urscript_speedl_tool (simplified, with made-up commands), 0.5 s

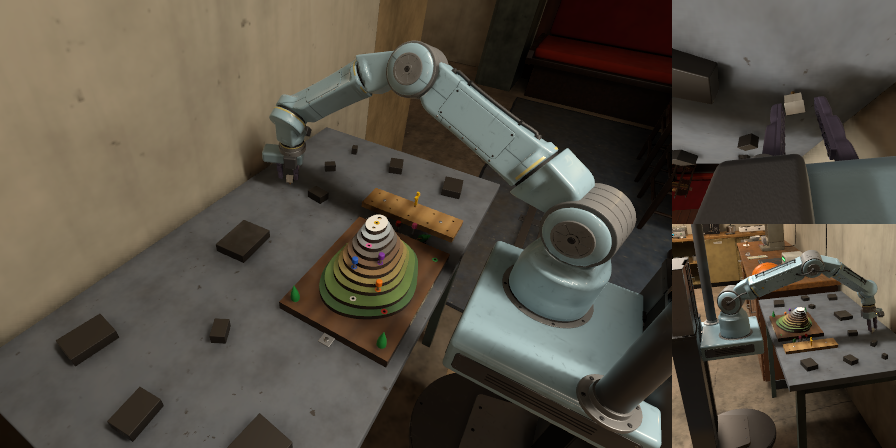R -85 613 939, 1 98 18, -99 -1 11, 31. Base. Camera 1445, 3 64 77, 100 -5 0

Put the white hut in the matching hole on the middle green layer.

speedl(in_tool([0.000, 0.000, 0.000, 0.00, 0.00, 0.00]), a=5)
rq_move(255)
set_base([0.000, 0.000, 0.000])
